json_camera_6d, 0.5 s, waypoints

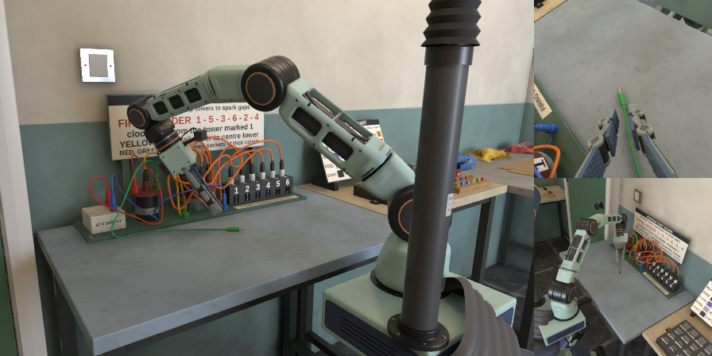R -135 68 1053, 54 80 24, 10 23 -97, 18. Base. Camera 387, 2 -97 -23
{"arm": {"position": [-0.135, 0.068, 1.053], "rotation": [0.834, -0.550, -0.047, 0.096, 0.228, -0.969], "gripper": 0.018}, "base": [0.000, 0.000, 0.000]}

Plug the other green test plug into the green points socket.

{"arm": {"position": [-0.098, 0.110, 1.068], "rotation": [0.843, -0.536, -0.043, 0.096, 0.228, -0.969], "gripper": 0.018}, "base": [0.000, 0.000, 0.000]}
